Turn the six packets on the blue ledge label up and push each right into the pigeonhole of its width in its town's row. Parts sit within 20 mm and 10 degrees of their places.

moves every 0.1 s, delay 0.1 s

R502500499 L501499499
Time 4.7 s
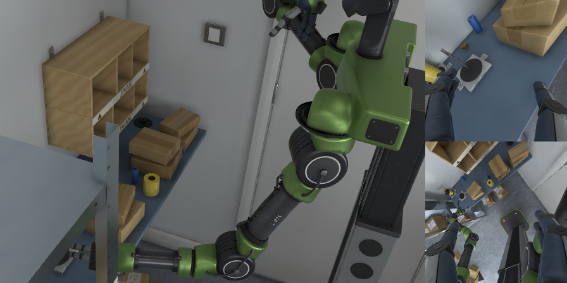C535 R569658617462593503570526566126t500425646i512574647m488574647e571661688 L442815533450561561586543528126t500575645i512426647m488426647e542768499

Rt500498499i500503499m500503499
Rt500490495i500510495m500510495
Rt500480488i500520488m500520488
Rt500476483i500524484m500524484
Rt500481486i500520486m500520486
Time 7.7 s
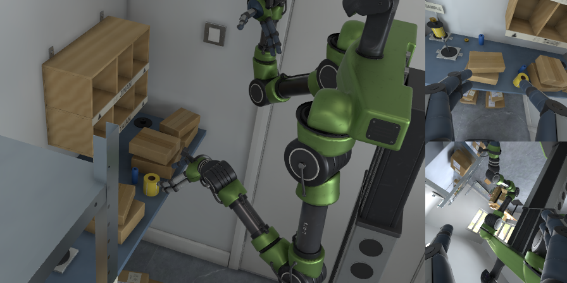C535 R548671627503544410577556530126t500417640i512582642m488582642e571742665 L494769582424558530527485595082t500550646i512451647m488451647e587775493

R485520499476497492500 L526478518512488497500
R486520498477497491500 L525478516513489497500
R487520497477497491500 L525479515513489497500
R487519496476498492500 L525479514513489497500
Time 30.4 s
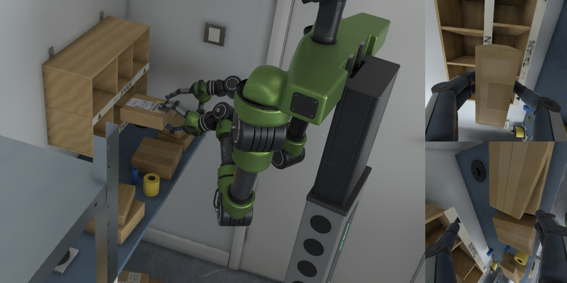C535 R495790709441581499577556471126t500427645i512572647m488574646e591779638 L478762646405497530497600501044t500529644i512469647m488468647e544778549

R499504512505509479500t500510503i500494502m500491503 L483531437503500504500
R499505514505510478500t500504501i500498501m500496501 L483530439
R499505515506510477500t500509502i500491502m500492502 L482527446502500503500
R499505514506510477500t500499500i500499500m500499500 L482520461
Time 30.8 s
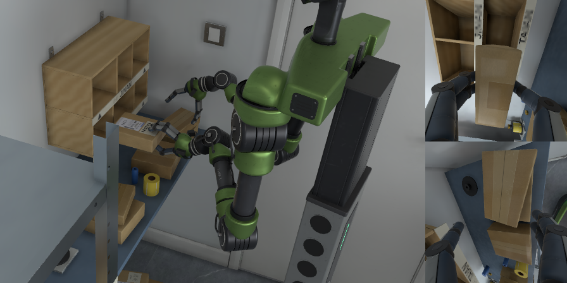C535 R495792714462592508585538465117t500434647i512568648m488567648e585778643 L472772626405493530494600504044t500529644i512469647m488468647e547780528

R499505514506510477500t500495498i500502499m500503499 L481512477501500502500t500473491i500527491m500527491
R499506514506510477500 L477506492
R498506515506510477500 L472503502
R498506514506510478500 L463501508
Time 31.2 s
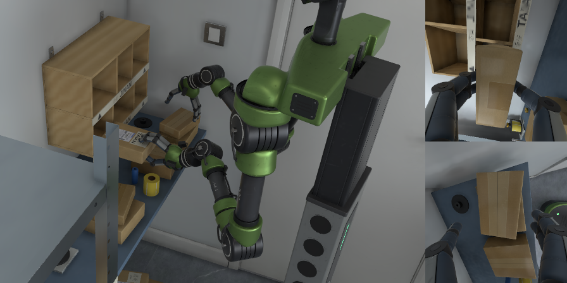C535 R495795719489598516588517457123t500429646i512569647m488569647e576775648 L464776622405492530493600505044t500530645i512469646m488469646e548780525

R499505512505509480500 L456500512
R499504509504507484500 L450500513
R500502506503505488500 L448500514
L451502513
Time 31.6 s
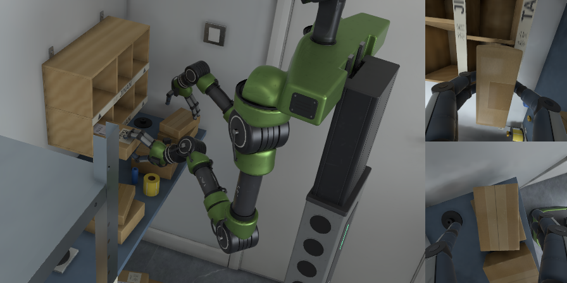C535 R495797723510597520586502449124t500429645i512569647m488570647e569771651 L449776627405492530493600505044t500530645i512469646m488469646e544780535

R501499501 L458504511
L470505507
R501499499501500499500 L482504504
L492502502
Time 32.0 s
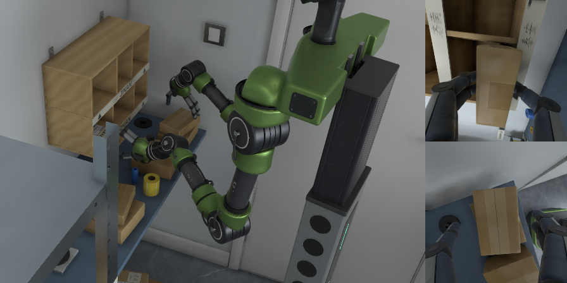C535 R495797723513597521586499448124t500429645i512569647m488570647e568771652 L437778630405492530493600505044t500530645i512470646m488469646e539779541

hold
hold
hold
hold
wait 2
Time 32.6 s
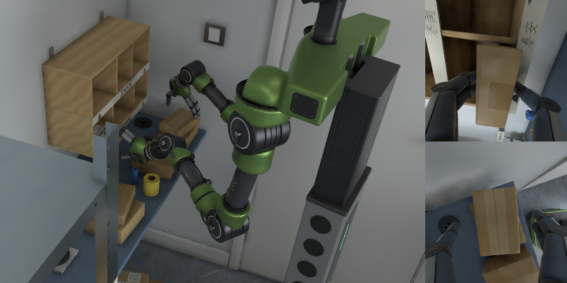C535 R495797723514597521586499448124t500429645i512569647m488570647e567771652 L436778630405492530493600504044t500530645i512469646m488469646e538779542

R500500500
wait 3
L500501499t500478494i500520495m500520495
L501501499t500493499i500507499m500507499
L502501498500500499500t500501500i500499500m500499500
L506500497500500498500t500502500i500498500m500498500
L517499494499500495500t500503500i500498500m500498500
L530498490498500493500t500504500i500497500m500497500
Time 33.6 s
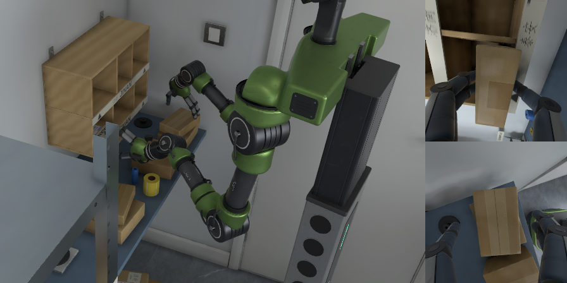C535 R495797723514597521586499448124t500429645i512569647m488570647e567771652 L437778630405493530494600504049t500532645i512466647m488466647e539779541

L541499486496500490500t500510501i500491500m500491500
L546501485495500488500
L539508487495500487500t500507500i500495500m500495500
L526515491496500488500
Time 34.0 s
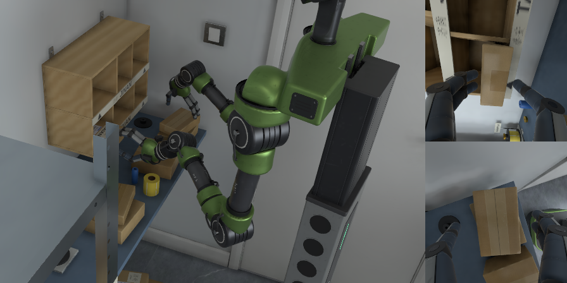C535 R495797723514597521586499448124t500429645i512569647m488570647e567771652 L450779626405506530506600500065t500541646i512459647m488458647e543780536

L506519496497500491500
L487517502498499494500t500501500
L470511507
L460505510499500498500
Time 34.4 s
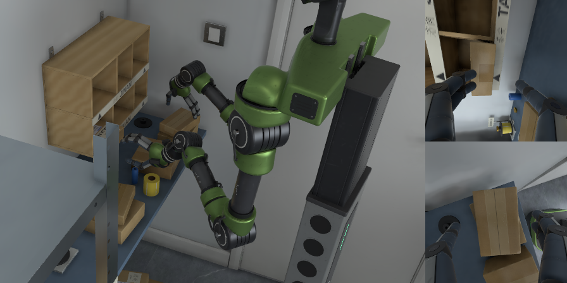C535 R495797723514597521586499448124t500429645i512569647m488570647e567771652 L451785625406516529515599496068t500543645i512458647m488458647e542780538

L459501511
L463500509
L474500507
L483499503
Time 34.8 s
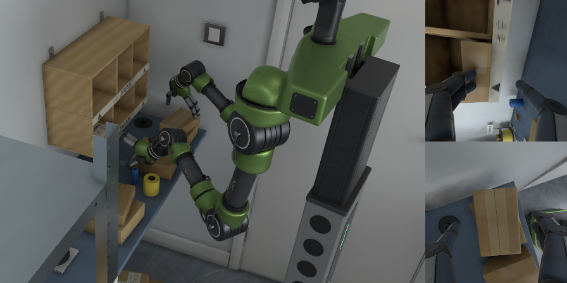C535 R495797723514597521586499448124t500429645i512569647m488570647e567771652 L438786629406517529516599495068t500543645i512458647m488458647e536778545

L492499501
hold
hold
hold
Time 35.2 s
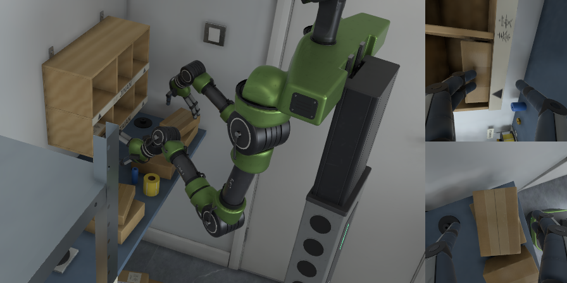C535 R495797723514597521586499448124t500429645i512569647m488570647e567771652 L436786630406517530516599495068t500543645i512458647m488458647e535778546

Li500499500
hold
R500502499t500501501 L502499499t500503500i500496500m500497500
R501507500t500510503i500494502m500494502 L508498497
R502515501499500500500t500503500i500498500m500498500 L517496495501499498500t500502500i500496500m500497500
R504524503t500507501i500495501m500495501 L527495494502499497500i500499500m500499500
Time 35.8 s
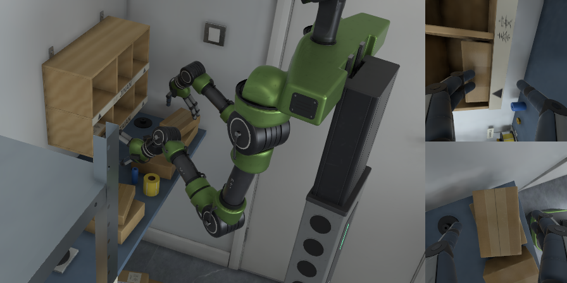C535 R495799724514597521586499448115t500434647i512566648m488567648e568771652 L437785629406518529517598495073t500545645i512455647m488456647e536778545

R505530503499499501500t500518503i500486503m500485503 L531493495504499495500
R505531504t500501500i500501500m500500499 L531493498505499493500
R504527503t500510501i500493501m500492501 L524493499506498491500i500501500
R502521502t500510500i500493500m500493500 L516495502506498492500
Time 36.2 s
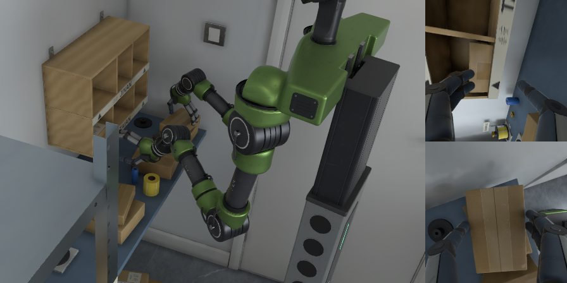C535 R496809725513597520586499449102t500442648i512561649m488561649e570772651 L447783628407523529524597500073t500545645i512455647m488455647e539779542

R501513501t500505500i500496500m500496501 L509496502504499494500
Rt500486496i500508497m500508497
Rt500483496i500509497m500509497 L502498500501500498500
hold
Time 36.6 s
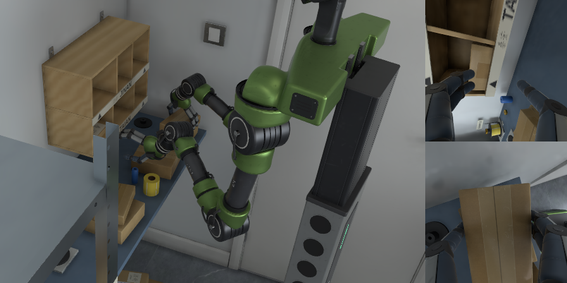C535 R496813725513597520586499449112t500435646i512564647m488564647e571772651 L449783629408527529529596504073t500545645i512455647m488455647e539779543

Rt500497499i500503499m500503499
hold
Rt500503501i500499501m500499501
hold
Ri500499500
R501498499
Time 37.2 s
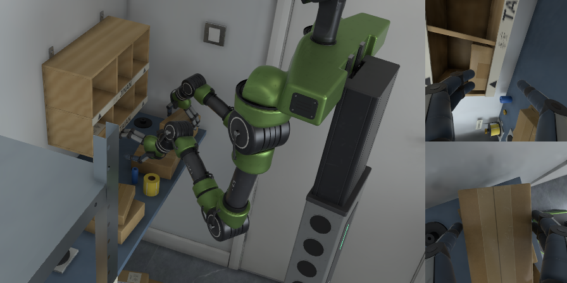C535 R497813725513597520586499449116t500433645i512566647m488566647e571772651 L449783629408528529530595504073t500545645i512455647m488455647e539779543

hold
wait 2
Rt500504500i500496500m500497500
Rt500512500i500488500m500489500
Rt500512500i500488500m500489500
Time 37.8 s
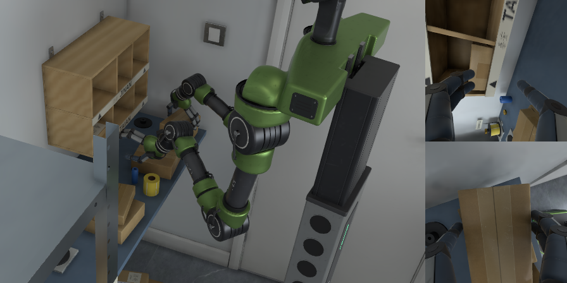C535 R497812725513597520586499449111t500435646i512563647m488564647e571772651 L449783629408528529530595504073t500545645i512455647m488455647e539779543

Rt500511500i500488500m500489500
Rt500499500i500499500m500501500
Rt500512501i500491501m500492501
Rt500526500i500481501m500482501
Rt500536497i500473500m500474500
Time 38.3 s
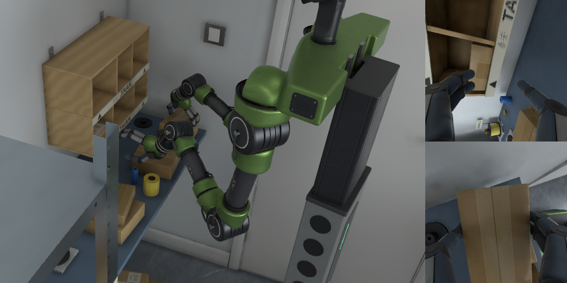C535 R497813725513597520586499449095t500443646i512556646m488556647e571772651 L449783629408528529530595504073t500545645i512455647m488455647e539779543

Ri500472500m500474500 L501499499501500500500
R501495499t500535496i500469499m500471499 L503497501503499497500
R501491499 L506494503505499493500
R500483497499499501500 L510489507508498488500
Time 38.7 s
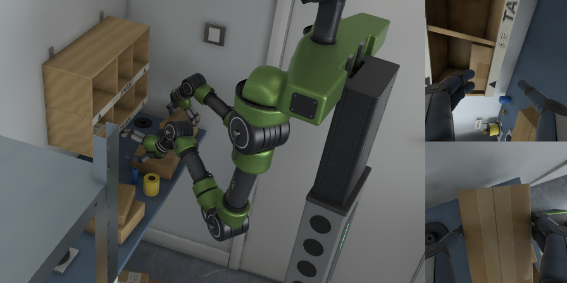C535 R497812725513597520586499449093t500446645i512556646m488556647e571772651 L450782629409530529533594506073t500545645i512455647m488455647e538779543

R499477493498498503500 L513485509511498484500
R497473487496497507500 L515483510514498481500
R496474481493495512500 L516482510515498480500
R495478474491494516500 L517482509515497479500
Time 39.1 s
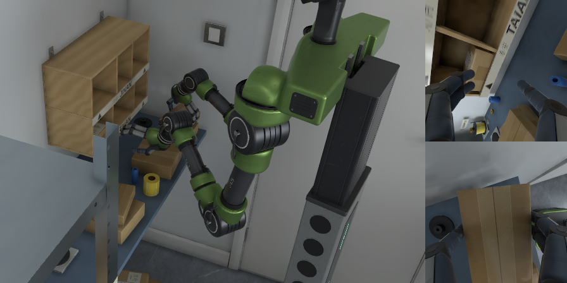C535 R496804722506598517588503452093t500446645i512556646m488556647e572773650 L454778633415543532550584519073t500545645i512455647m488455647e535778547

R494482470489492518500 L518482509515497479500
R493484467488491520500 L517483508514497479500
R493484467487491521500 L517484508514498479500
R492484465487491521500 L517484507515497479500
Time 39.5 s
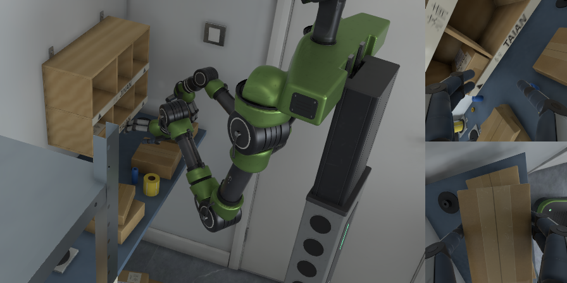C535 R492799712483598504590517459093t500446645i512556646m488556647e578775647 L460773636426557537568566533073t500545645i512455647m488455647e532777550

R493484465487492521500 L517485506515497479500
R492483463488492521500 L518485506515497479500
R492483462488492521500 L518486505514497479500
R491483461487492522500 L518488505514497479500
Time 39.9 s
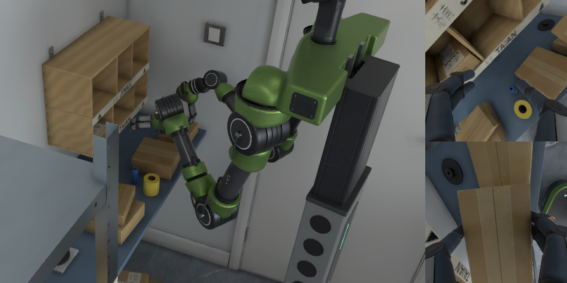C535 R489794700460591489587534464093t500446645i512556646m488556647e584777642 L466768638440567544579541545073t500545645i512455647m488455647e529776552

R490482460487492522500 L517488505515497479500
R490483460488492520500 L517489506515497479500
R490484462489493519500 L517490507515497479500
R492487468491494515500 L517492507515497479500
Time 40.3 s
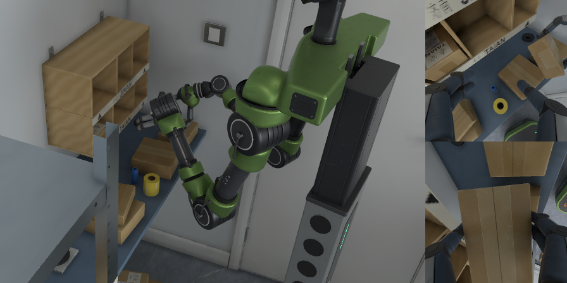C535 R484788687442577474580549466093t500446645i512556646m488556647e589779637 L472765640455572553584514552073t500545645i512455647m488455647e528776551

R494491476494496511500 L516493508515496479500
R497494486496498507500 L516495509515496479500
L515497511515496479500
L515499513515496479500
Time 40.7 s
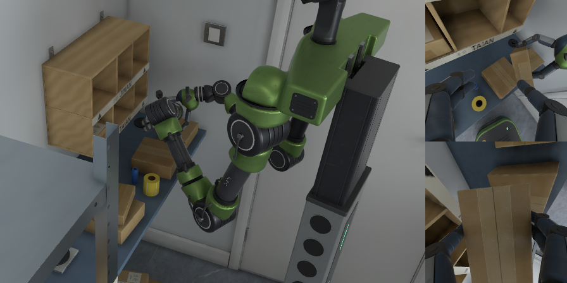C535 R482786681436570468576555466093t500446645i512556646m488556647e592779635 L478763644470572563581485556073t500545645i512455647m488455647e529777548

L514501515515496479500
L514504517515496479500
L513506518515496480500
L510506517513496483500
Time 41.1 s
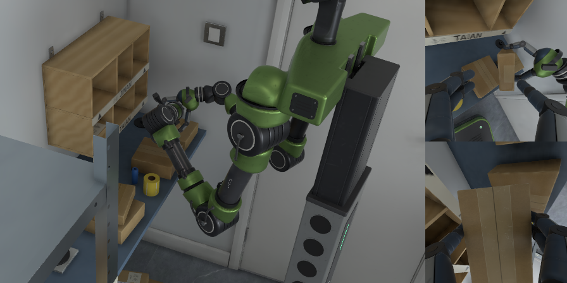C535 R482786681435569468576555466093t500446645i512556646m488556647e592779635 L483764650484567573572457555073t500545645i512455647m488455647e531778545

L508506514510497487500
L505504509506498492500
hold
hold
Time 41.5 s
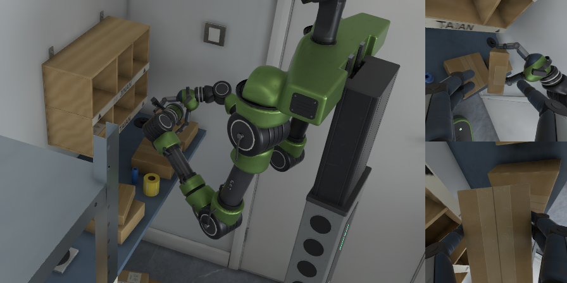C535 R482786681435569468576555466093t500446645i512556646m488556647e592779635 L485766654490562578564444553073t500545645i512455647m488455647e533778544

hold
L501499499
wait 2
L500503503t500496500i500504500m500504500
L500507509501500500500t500488500i500512500m500512500
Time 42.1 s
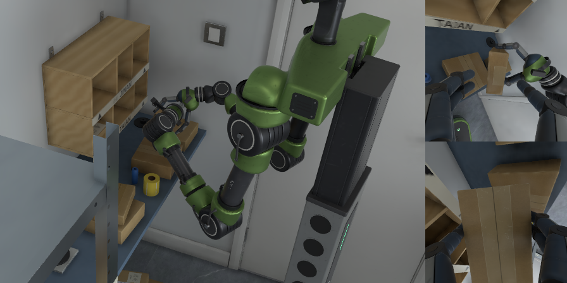C535 R482786681435569468576555466093t500446645i512556646m488556647e592779635 L485766654490562578564444553072t500545645i512456647m488456647e533778544

L499514517501501501500t500488500i500512500m500512500
L497520524t500488500i500512500m500512500
L497522527501501501500t500488500i500512500m500512500
L497521527t500488500i500512500m500512500
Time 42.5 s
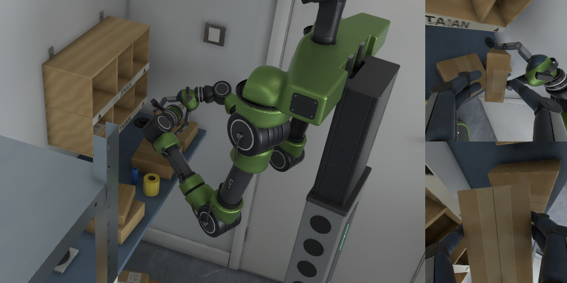C535 R482786681435569468576555466093t500446645i512556646m488556647e592779635 L484772661490561579565444552043t500530646i512470647m488470647e532777547

L498516520t500489500i500512500m500512500
L499510512t500493497i500505498m500505498
R501497498500499500500 L500506506t500481492i500514495m500513495
Lt500471486i500522491m500521491
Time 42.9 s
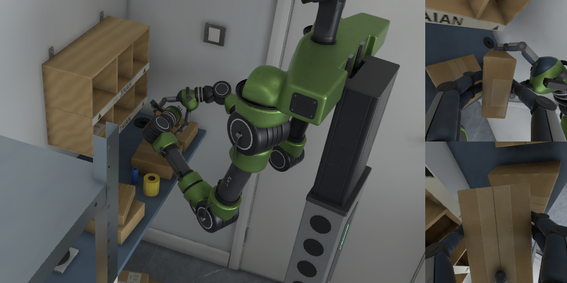C535 R482786682436569468576555466093t500446645i512556646m488556647e591779635 L483776666490560579565444551035t500526645i512474647m488474646e530777549

Li500523492m500522492
Lt500472488i500525491m500524492
Lt500473489
hold
R501497496
hold
Rt500518500i500484501m500485501
Rt500501500i500500501m500500501
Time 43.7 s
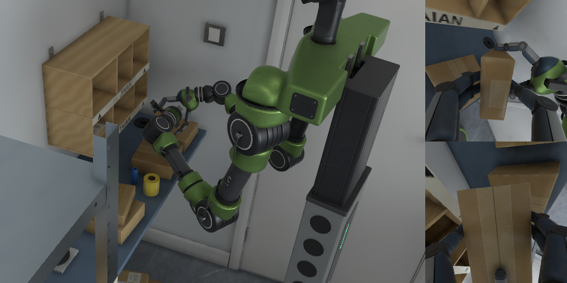C535 R482786682436570468576555466094t500446645i512556646m488556647e591779635 L483776666490560579565444551034t500524644i512474646m488474646e530777549

R501496497t500499500i500502500m500502500
R502495498t500497500i500502500m500502500
R508491502t500496500i500502500m500503500
R516484509t500490500i500506500m500507500 L501498499499500502500
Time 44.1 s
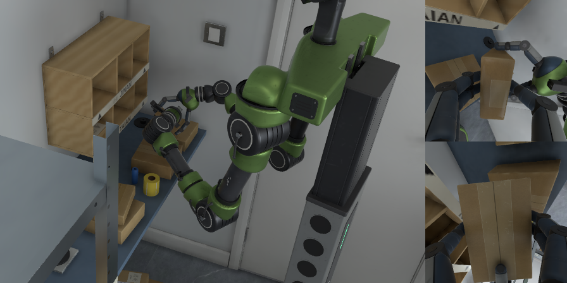C535 R483785682436569467576555466100t500443645i512560646m488560647e591779635 L483777667490561579565444551034t500524644i512474646m488474646e530777550

R529481513500501499500t500484500i500516499m500516498 L501497500497501504500
R542483513500501497500t500478496i500523494m500521493 L502495500495501508500
R554492509499502495500t500482495i500516495m500516494 L503494501492501512500
R564501504499503492500m500508497 L504493502490501516500
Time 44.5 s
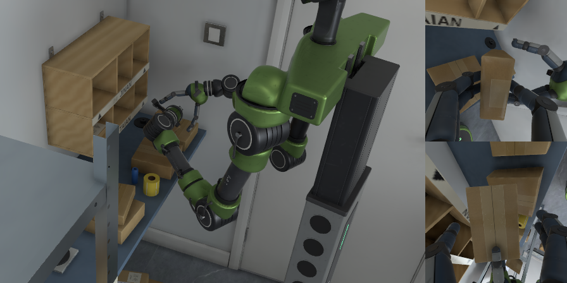C535 R495780686437571468577553465126t500421642i512581643m488580642e594780633 L484776667486564576570452553034t500524644i512474646m488474646e530776551

R569508500498504490500i500502499 L504492503488501519500
R572512498498504488500 L504491502487502521500
R573514497499504487500 L504491503486502521500
R573515496499505486500 L504490503486501521500
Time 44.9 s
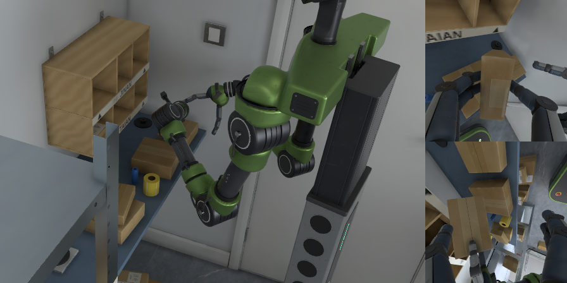C535 R518783685444577470581544460126t500416640i512583642m488583642e601780624 L484774668472569567579476557034t500524644i512474646m488474646e530775555

R573516495499505485500 L505491503486501521500
R573516495499505483500 L505491503486501522500
R573516495500506482500 L505491503486502522500
R572515495500506482500 L505491503486502521500
